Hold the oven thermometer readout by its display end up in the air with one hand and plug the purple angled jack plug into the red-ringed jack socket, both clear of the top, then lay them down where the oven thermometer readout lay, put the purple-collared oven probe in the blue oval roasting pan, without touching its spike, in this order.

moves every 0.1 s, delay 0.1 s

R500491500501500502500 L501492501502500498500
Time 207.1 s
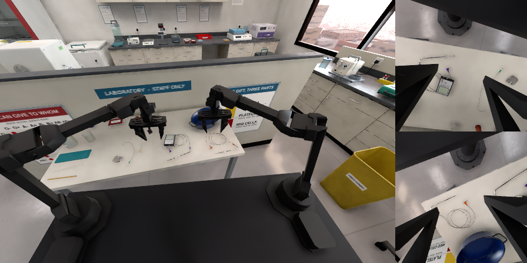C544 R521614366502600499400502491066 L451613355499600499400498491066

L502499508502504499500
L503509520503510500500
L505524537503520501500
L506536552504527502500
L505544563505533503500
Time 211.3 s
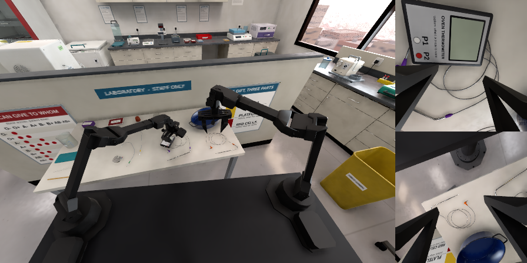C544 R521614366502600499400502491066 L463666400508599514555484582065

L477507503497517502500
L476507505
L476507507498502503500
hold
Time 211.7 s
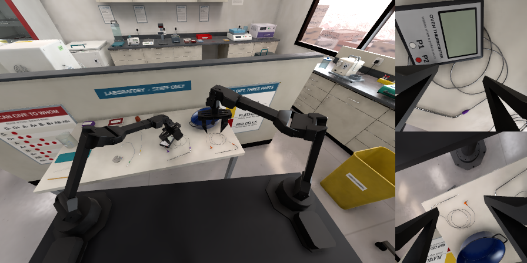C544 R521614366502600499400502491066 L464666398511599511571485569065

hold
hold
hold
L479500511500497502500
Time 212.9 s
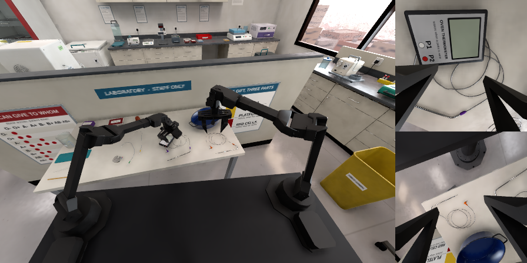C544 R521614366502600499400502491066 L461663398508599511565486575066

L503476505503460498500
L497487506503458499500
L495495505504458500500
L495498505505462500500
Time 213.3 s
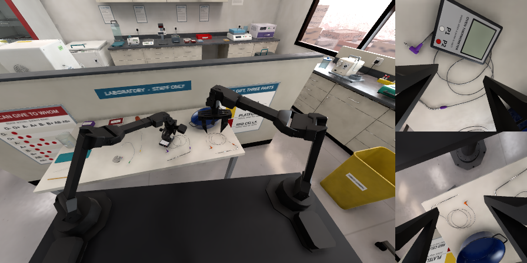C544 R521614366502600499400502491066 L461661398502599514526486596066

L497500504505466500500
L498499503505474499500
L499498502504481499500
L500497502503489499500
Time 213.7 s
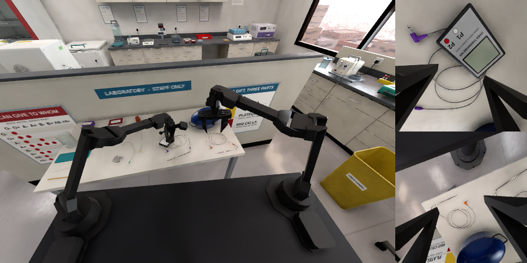C544 R521614366502600499400502491066 L459662399496598517489483598066

L502495501
hold
hold
L500502503500500500500
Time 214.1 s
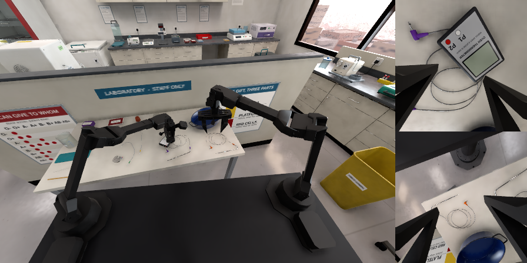C544 R521614366502600499400502491066 L459663399494598517482482597066

L496512504498501500500
L491524500496500501500
L488529498496499502500
L489522497497498501500
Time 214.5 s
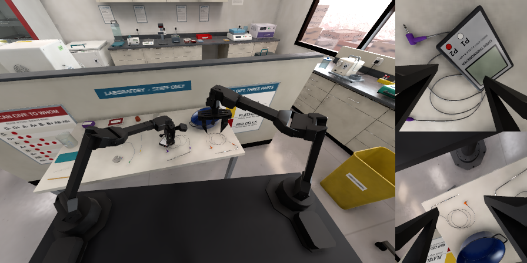C544 R521614366502600499400502491066 L457668399493599514483485597066

L491518496
hold
L491518495496498502500
hold
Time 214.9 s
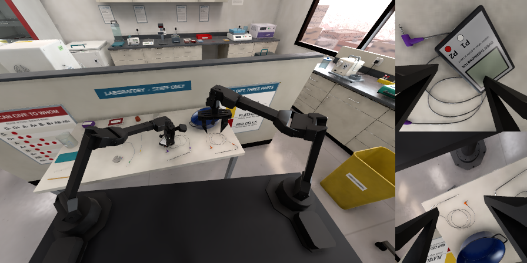C544 R521614366502600499400502491066 L457669399494599515483484597066

hold
L492511495496506501500
L492506495497515501500
L490505492496527501500
L489506490496535501500
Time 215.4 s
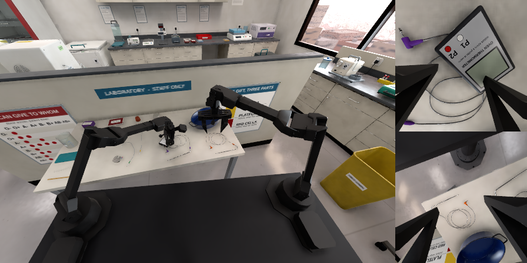C544 R521614366502600499400502491066 L457668399494599515489484598066

L491506488496540500500
L494506486496542500500
L496506486496542501500
L497506486496542501500
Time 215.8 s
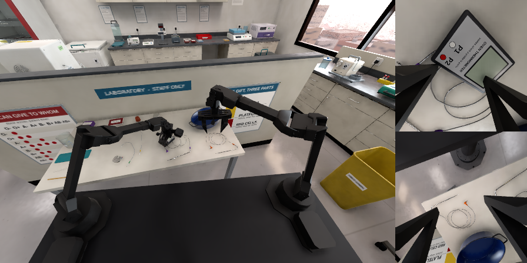C544 R521614366502600499400502491066 L454668398500599515531485594066

L499506487495540501500
L500506487495536501500
L501506487495529501500
L501505486496521501500
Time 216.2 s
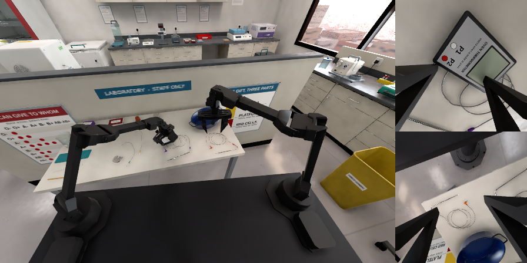C544 R521614366502600499400502491066 L452669397505599512568487572066

L502505486496514501500
hold
hold
R487501509502501507490 L502488492498503500500
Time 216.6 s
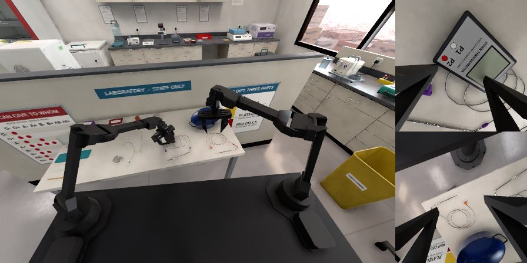C544 R521614366502600499400502491066 L452669396507599511579488559066

R474512518501502511500 L499472495498500500500
R456525530502503517500 L494464496497489497500
R444532538502505522500 L490459500498476494500
R437535543503506525500 L488459509500463491500
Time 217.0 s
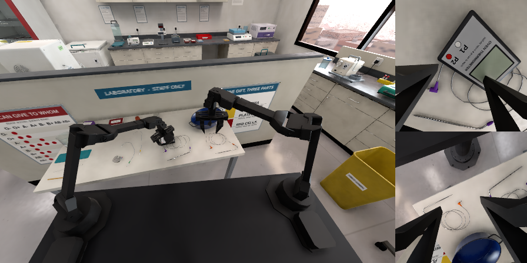C544 R515619369495600499400495492056 L451668394505600506579492561066

R434537544503507527500 L486467514500457489500
R435537545504508527500 L486475515499455489500
R437537545505509528500 L488478515498455488500
R437537546506510528500 L489478514498455488500
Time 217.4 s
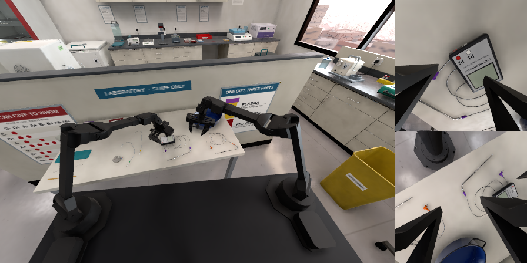C544 R496634382471596501404471498056 L447662395510599506546490588066

R436536546507511528500 L489479513497455489500
R438531540507510526500 L489487511496458490500
R441524531507509524500 L489496508496463492500
R451513523506507520500 L492504507498475494500
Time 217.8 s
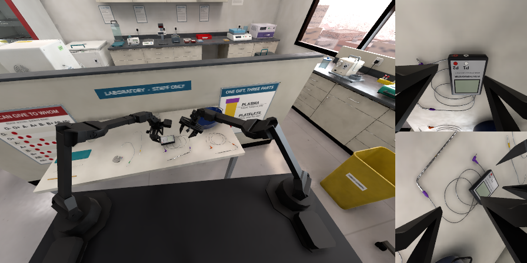C544 R478650395448585510415447506056 L443661398517598506497495600066

R461503516505505516500 L496508506500485495500
R473494509504503511500 L500506505
L500503503501497498500
R489484504 L500499503
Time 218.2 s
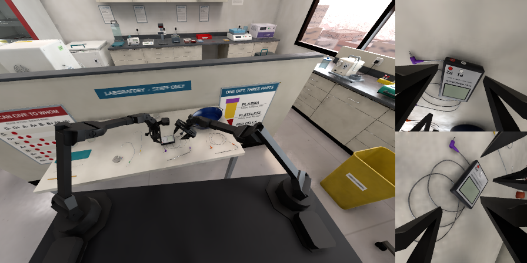C544 R467658400437576517424435510056 L441664399520598507476498597066

hold
hold
L501493506501500499474
L502492508502501498500
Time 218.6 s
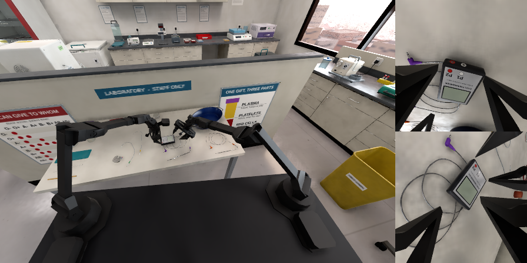C544 R465658401436574518426434510056 L441666399520598507476498597066

L502492510
L502493512503501498500
L501496509
L500498506502501499500
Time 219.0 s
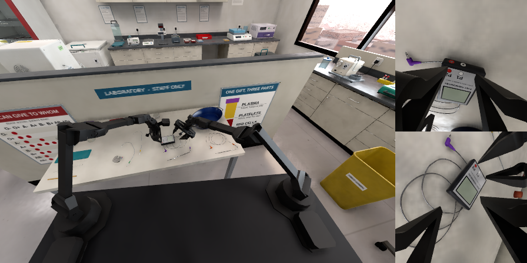C544 R465658401436574518426434510056 L441666400521598506477499597040

L501497505
hold
hold
L499498501500500500500
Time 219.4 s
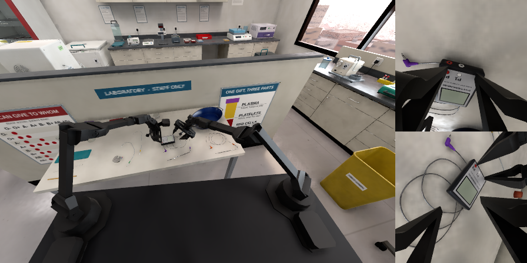C544 R465658401436574518426434510056 L441667400521598506478498597040

L496501497499500501500
L492506494497500502500
L488511492496500503500
L486513492496499503500
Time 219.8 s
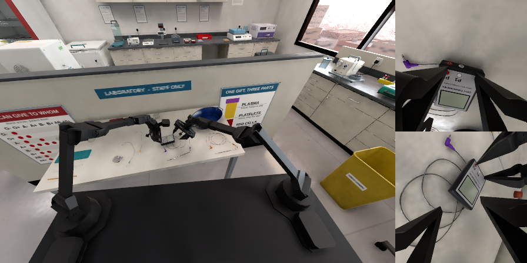C544 R465658401436574518426434510056 L441667400520598506478499597040

L484514492495499503500
L483515493
L482515493495498504500
hold
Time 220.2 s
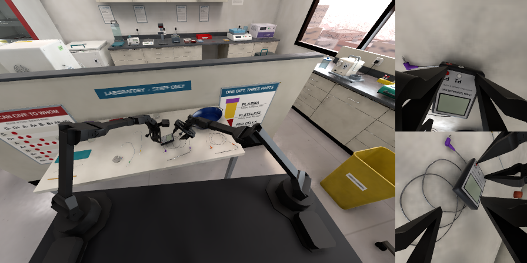C544 R465658401436574518426434510056 L440668400520598506478499598040

L482515493
hold
L482515493
hold
R492482500503500506500
R490482498504501508500
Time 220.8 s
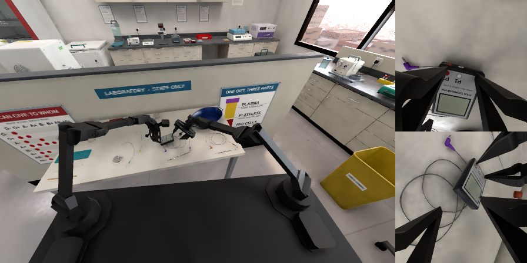C544 R465658401436574518426434510056 L440668400520598506478499598040

R488493495505501510500
R486503491505502512500
R480499493506502515500
R475490499506503517500
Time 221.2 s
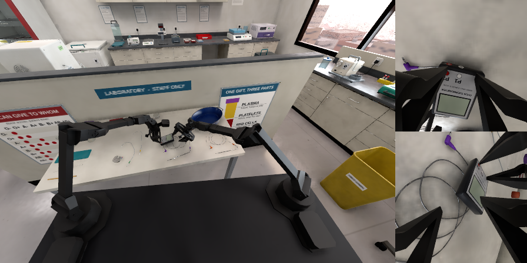C544 R463663400431569521431428508056 L440668400520598506478499598040

R472485505506503517500
R471488508505502516500
R472484509505501514500
R476482508504501512500
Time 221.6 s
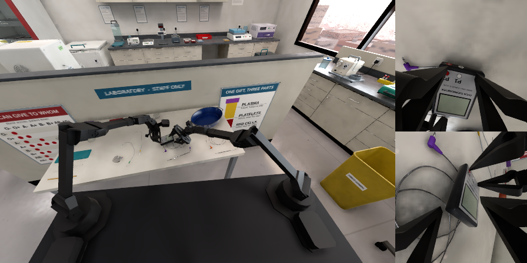C544 R457664400423558525441419506056 L440668400519598506478499598040

R482481505503501509500
hold
hold
hold
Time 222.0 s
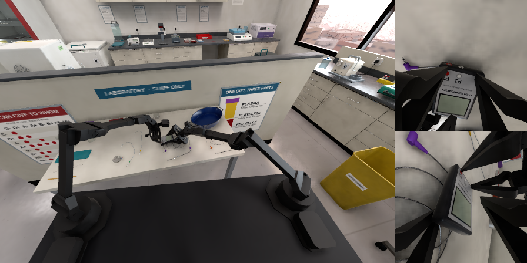C544 R453664402419552527447415505056 L440668399519598506478499598040

L490507497497498502500
L497500501499499500500
L503494504501499498500
R493481501 L506486506503499497500
R492478501 L498475505
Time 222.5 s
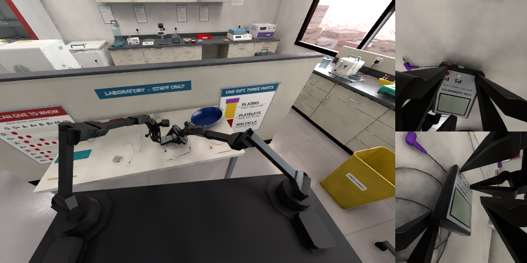C544 R452664402419551527448415505056 L440668399520598505478499597040

R490473501 L487463502
R488469500501499504500 L475455499
R488468500 L466454498
R489471500 L471464499
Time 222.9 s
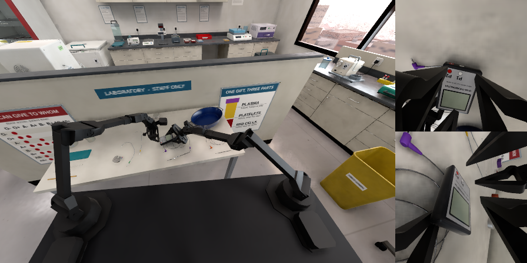C544 R451662402419551527448415506056 L436662398520598505478499598040

hold
R493478500
hold
hold
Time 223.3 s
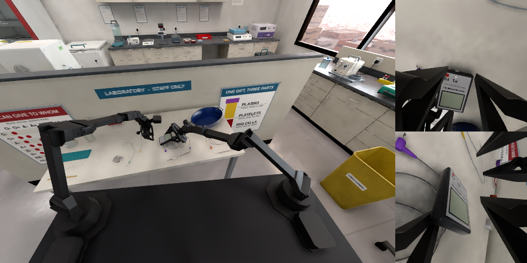C544 R451661402418551526448415505056 L430659397521598505477500597040

R494480500502500503460 L502483503504501498486
R494480500502500503460
R494480500502500503460
R494479500502500504477
hold
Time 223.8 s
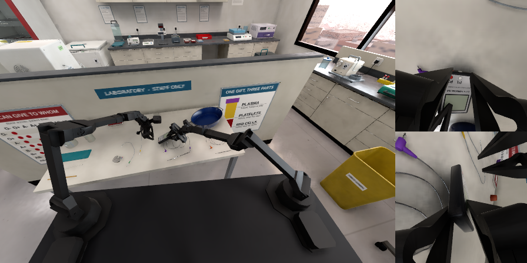C544 R451661402419552527448415505018 L430659397521598505477500597026

R494480500
hold
hold
R495480501
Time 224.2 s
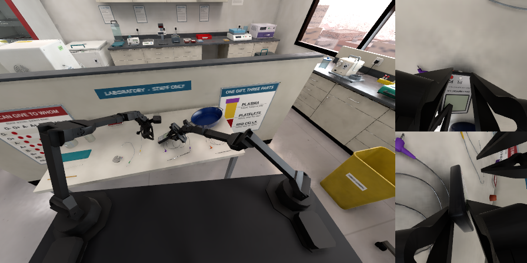C544 R450660402418551527449414506017 L430659397521598505477500597026

R499473504
R503465509503501504500 L502483504503499499500
R507457514503502504500 L505482502501493500500
R511450520503503504500 L510481499498484501500
R514445525503504505500 L515483493494474503500
R515444528504505506500 L519486487491467505500
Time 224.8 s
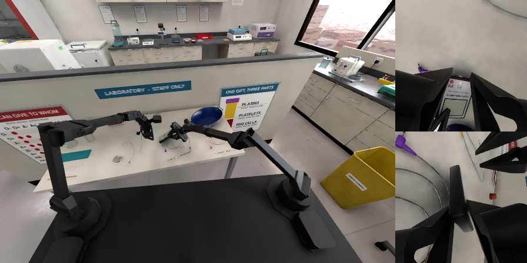C544 R452659403419552527448415506017 L430659396519598504470502595026

R516446529504505506500 L519487483490462507500
R515450528503505505500 L518487482490459509500
R516454527503505505500 L517488485491458511500
R518456528503505504500 L518490488493458512500
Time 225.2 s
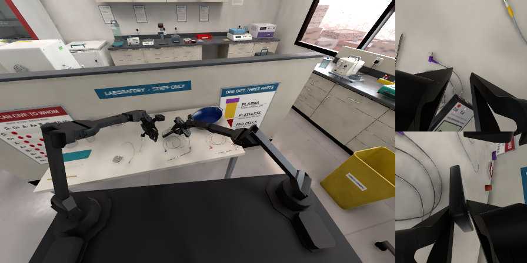C544 R458654411420551531449415509017 L435657390510599496429510570026

R519456528504506504500 L520491492495458513500
R520456528503506504500 L521493494497457514500
R520456528503506504500 L522494496499457515500
R519456527503505505500 L522495497502457516500
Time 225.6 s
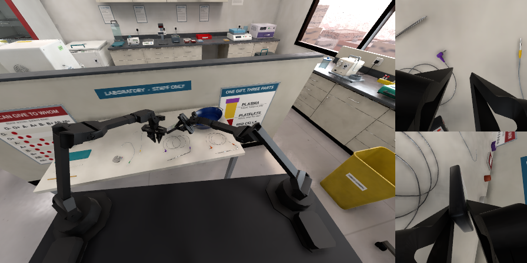C544 R464652417422552534448415511017 L439656386499600491405502533026

R518456526504505505500 L522495498504457517500
R517457523504505505500 L522496498506457517500
R513458519 L522501498507460516500
R508459515504503504500 L521507499508464514500
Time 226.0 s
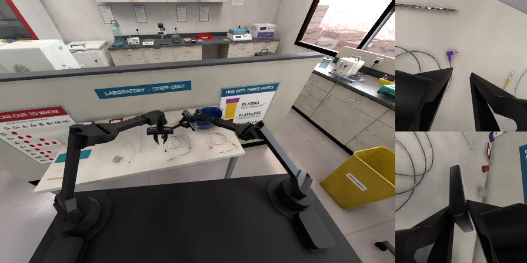C544 R470650424424552539449415515017 L446658384483598487405481477026

R504461511 L518513502508474510500
L514515504507484506500
L510510505505492502500
hold
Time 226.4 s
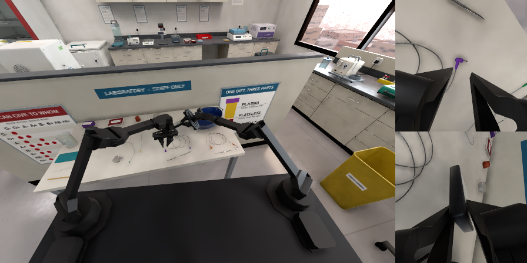C544 R473650426425553539448416516017 L450663383475596487418472451026

hold
hold
L500500504502500499489
L496507504501501500500
